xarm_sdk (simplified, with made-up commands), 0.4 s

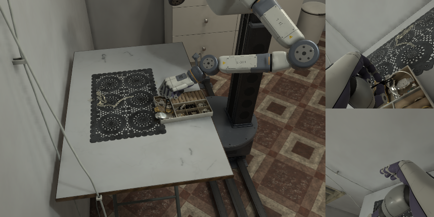R 506 -26 382, 4 99 -11, 99 -6 -13, 96, tips 15 -12 123, 21 106 124, 4 106 125, -13 107 122, -28 104 102. L 377 373 57, 35 2 -93, -93 -7 -35, 0, tips 18 -35 106, 19 -55 108, 6 -44 64, -10 -42 57, -22 -42 52. Base. Camera 499 1326 858, -8 -74 -66, -99 13 -2
right.set_servo_cartesian([506.3, -26.4, 381.9, -129.7, -79.9, 36.7])
right.set_gripper_position(850)
right.move_thumb(14.9, -12.0, 123.1)
right.move_index(21.1, 105.6, 124.2)
right.move_middle(3.9, 106.3, 125.3)
right.move_ring(-12.5, 106.7, 121.6)
right.move_little(-28.1, 104.4, 102.2)
left.set_servo_cartesian([376.7, 373.1, 57.3, -159.2, -0.2, -85.5])
left.set_gripper_position(0)
left.move_thumb(17.5, -35.5, 106.2)
left.move_index(18.7, -54.9, 107.7)
left.move_middle(6.4, -43.9, 64.4)
left.move_ring(-10.0, -42.4, 57.5)
left.move_little(-21.8, -41.5, 52.4)
base.move(0.0, 0.0, 0.0)

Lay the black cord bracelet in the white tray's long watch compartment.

right.set_servo_cartesian([506.6, -26.4, 381.9, -129.7, -79.9, 36.7])
left.set_servo_cartesian([376.8, 371.9, 30.2, -160.0, -0.2, -85.2])
left.move_thumb(18.0, -39.1, 104.4)
left.move_index(19.5, -50.9, 105.6)
left.move_middle(6.4, -44.0, 64.4)
left.move_ring(-10.0, -42.6, 57.3)
left.move_little(-21.5, -41.6, 52.5)
